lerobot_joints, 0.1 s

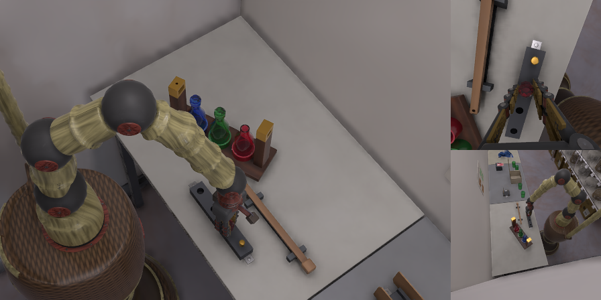R joints 15 5 40 110 0 25 -138, 439 -107 55, 0 0 -100, -84 -54 0, 34. Torso joints 270. Base. Camera 178 -769 1756, 17 46 -87, 95 -33 1
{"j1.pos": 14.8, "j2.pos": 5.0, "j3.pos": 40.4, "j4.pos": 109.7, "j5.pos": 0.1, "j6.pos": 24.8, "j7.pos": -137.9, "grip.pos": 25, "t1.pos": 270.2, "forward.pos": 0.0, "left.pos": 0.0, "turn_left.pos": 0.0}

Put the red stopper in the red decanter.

{"j1.pos": 15.0, "j2.pos": 4.5, "j3.pos": 40.1, "j4.pos": 109.9, "j5.pos": 0.1, "j6.pos": 25.4, "j7.pos": -138.0, "grip.pos": 19, "t1.pos": 270.2, "forward.pos": 0.3, "left.pos": -0.2, "turn_left.pos": 0.0}
